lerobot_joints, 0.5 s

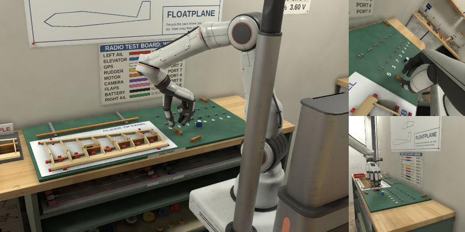R joints -25 9 111 -64 95 97, 508 56 68, -1 -2 -100, 3 -100 2, 22, tips 21 45 177, 34 88 178, 9 89 178, -14 57 94, -30 56 84. Torso joints 427. Camera -654 720 669, 80 -45 -40, -47 -88 4
{"j1.pos": -24.6, "j2.pos": 8.9, "j3.pos": 111.5, "j4.pos": -63.9, "j5.pos": 95.2, "j6.pos": 96.6, "grip.pos": 16, "thumb_x.pos": 21.0, "thumb_y.pos": 44.7, "thumb_z.pos": 176.9, "index_x.pos": 34.0, "index_y.pos": 88.4, "index_z.pos": 177.7, "middle_x.pos": 8.9, "middle_y.pos": 88.7, "middle_z.pos": 178.2, "ring_x.pos": -14.0, "ring_y.pos": 56.8, "ring_z.pos": 94.0, "little_x.pos": -29.9, "little_y.pos": 55.8, "little_z.pos": 84.2, "t1.pos": 427.0}

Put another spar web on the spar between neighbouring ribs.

{"j1.pos": -24.3, "j2.pos": 10.1, "j3.pos": 112.5, "j4.pos": -63.8, "j5.pos": 93.5, "j6.pos": 99.1, "grip.pos": 17, "thumb_x.pos": 21.0, "thumb_y.pos": 44.9, "thumb_z.pos": 176.8, "index_x.pos": 33.9, "index_y.pos": 88.4, "index_z.pos": 177.7, "middle_x.pos": 8.9, "middle_y.pos": 89.1, "middle_z.pos": 177.6, "ring_x.pos": -14.1, "ring_y.pos": 57.0, "ring_z.pos": 93.5, "little_x.pos": -29.6, "little_y.pos": 55.6, "little_z.pos": 84.3, "t1.pos": 427.0}
